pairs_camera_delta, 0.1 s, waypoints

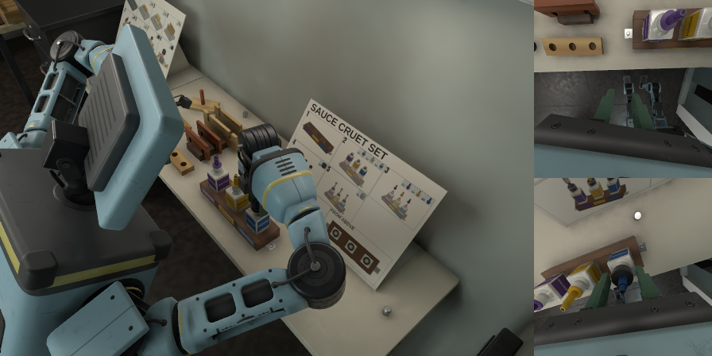R -22 65 991, -2 68 74, 52 63 -57, 45. L -270 -60 1044, -1 68 73, 41 67 -62, 30. Base. Camera 897, 1 -68 -73

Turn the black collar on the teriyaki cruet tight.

R: position x=+0 y=+1 z=+0 rotation rx=+0.9 ry=-24.5 rz=-26.9 | L: position x=+0 y=+0 z=+0 | base forward=+0 left=+0 turn_left=+0.0
